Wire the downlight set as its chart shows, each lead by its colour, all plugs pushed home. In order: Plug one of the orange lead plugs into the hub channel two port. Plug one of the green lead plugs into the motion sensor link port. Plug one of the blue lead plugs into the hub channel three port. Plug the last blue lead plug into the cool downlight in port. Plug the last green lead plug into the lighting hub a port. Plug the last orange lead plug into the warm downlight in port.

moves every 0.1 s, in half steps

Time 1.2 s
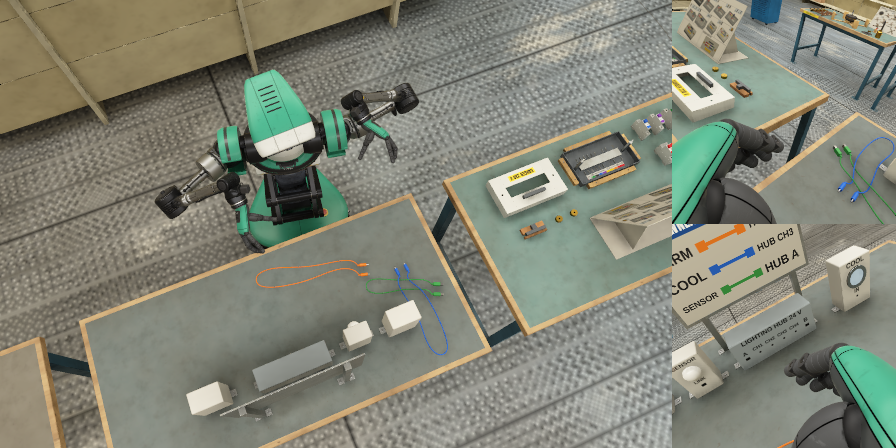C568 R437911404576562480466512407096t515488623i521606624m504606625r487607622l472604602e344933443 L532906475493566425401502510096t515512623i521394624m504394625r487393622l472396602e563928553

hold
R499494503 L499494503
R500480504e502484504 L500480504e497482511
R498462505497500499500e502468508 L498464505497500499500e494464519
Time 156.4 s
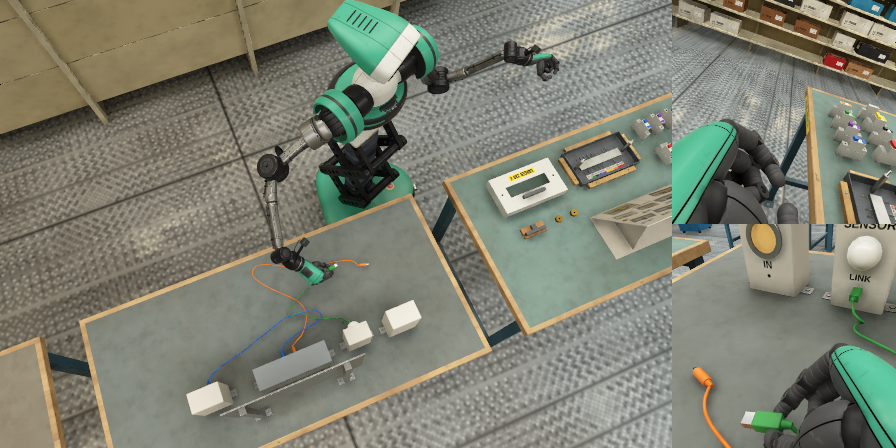C568 R489975392554577536555500417002t515535624i516560625m507545564r490541557l478541552e437926475 L711924575558558442429500429006t518468606i518438608m506457574r490460566l478461560e604956596

R500466500
R500482500r500502499
hold
hold
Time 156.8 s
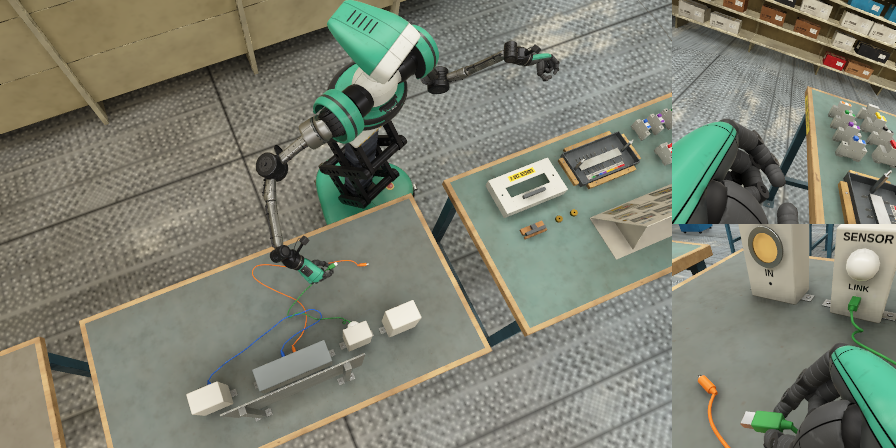C568 R489971392553577536555500417002t515535624i516560625m507545563r490543556l478542551e436925476 L711924575558558442429500429006t518468606i518438608m506457574r490460566l478461560e604956596

R492494489501516497500
R484490474501530497500
R480488470503538496500e490498523
R481490469502538495500e490496523
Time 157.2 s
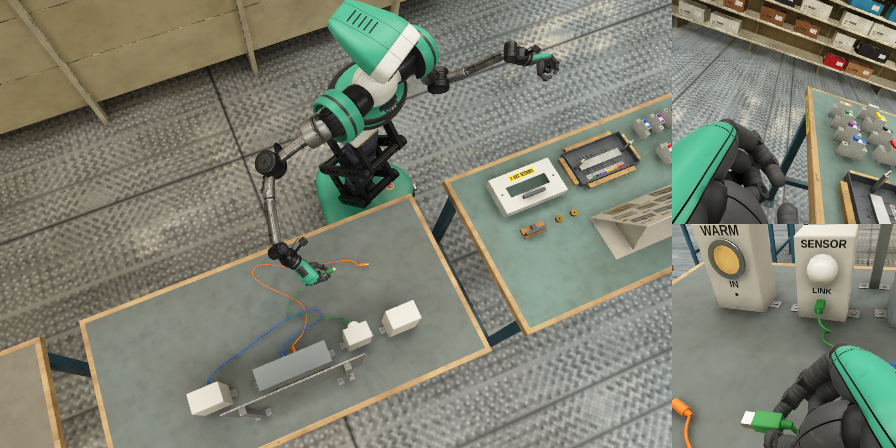C568 R486970387561575525537500407002t515535624i516560625m507545563r490543556l478542551e435925478 L711924575558558442429500429006t518468606i518438608m506457574r490460566l478461560e604956596

R482492471500540496500
R481492469500540496500
R482494471501538497500
R484494470501538497500
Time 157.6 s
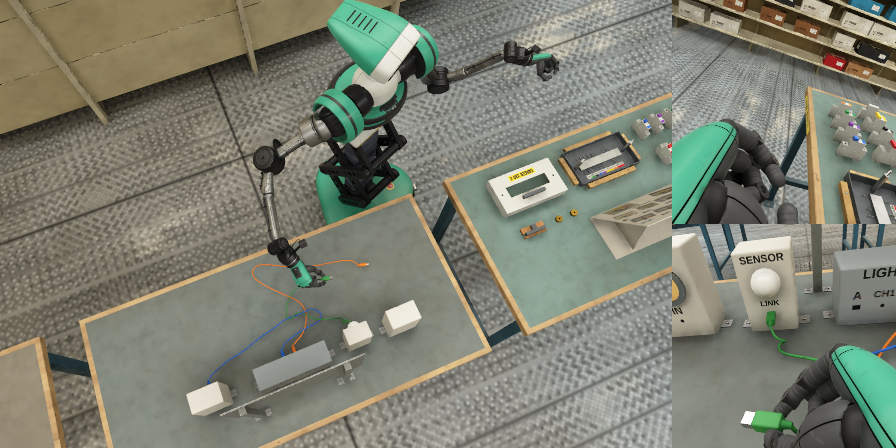C568 R483968380568573507511500401002t515535624i516560625m507545563r490543556l478542551e433925482 L711924575558558442429500429006t518468606i518438608m506457574r490460566l478461560e604955596

R482496471500540496500
R481496469500540496500
R482498471500538496500
R484500470498538496500e496494505
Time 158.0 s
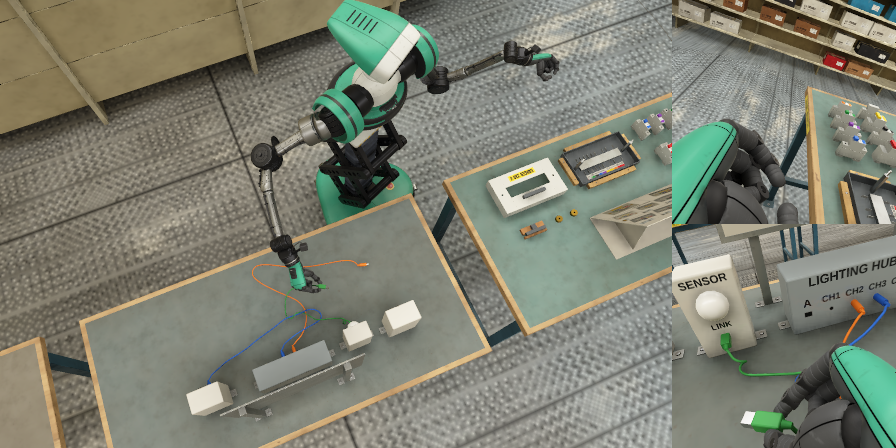C568 R479967373570571488483500401002t515535624i516560625m507545563r490543556l478542551e431922484 L711924575558558442429500429006t518468606i518438608m506457574r490460566l478461560e604955596

R485502472498538496500e504510507
R486500469498540496500e512524505
R487500471498540496500e516534505
R487504471498538496500e524544503
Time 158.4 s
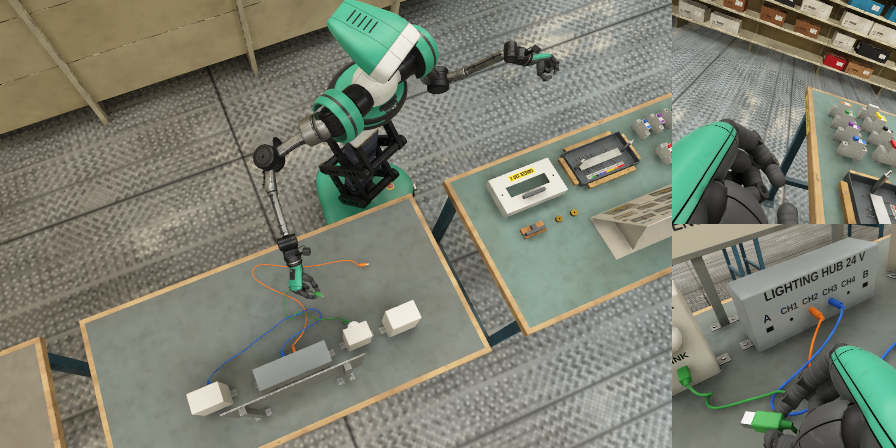C568 R476968366566568469457500410002t515535624i516560625m507545563r490543556l478542551e433926485 L711924575558558442429500429006t518468606i518438608m506457574r490460566l478461560e604955596

R484506470497538495500e536556504
R485504467497540495500e547564500
R486506469496540497500e556566495
R488508468497540499500e562564492
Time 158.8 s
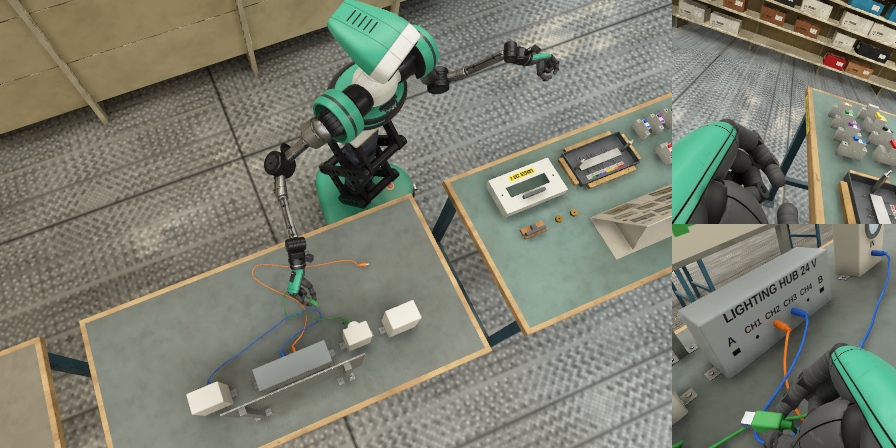C568 R473969359557565450434500425002t515535624i516560625m507545563r490543556l478542551e442938485 L711924575558558442429500429006t518468606i518438608m506457574r490460566l478461560e604955596

R488510468496540497500e567558485
R486512469496540497500
R487512471496540497500
R488512468497540499500
